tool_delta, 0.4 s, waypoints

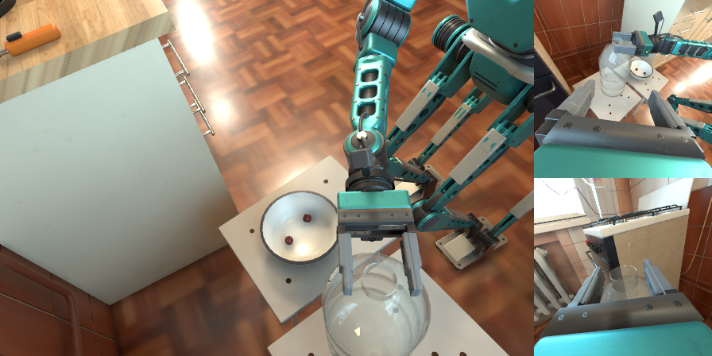R 66 454 153, -7 0 -100, -100 0 7, 69. L 319 391 114, -83 49 26, 30 1 95, 94. Camera 1244, -14 80 58, 99 17 0

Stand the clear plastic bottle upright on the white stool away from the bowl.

R507501446500500500525 L500500500
